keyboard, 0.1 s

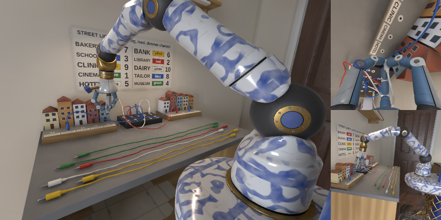R -259 182 665, -11 98 15, -54 -19 82, 8, tips 0 -11 143, 11 3 131, -12 4 131. Base. Camera 279, 1 25 97, 100 -4 0

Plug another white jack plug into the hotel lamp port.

> f4 x8
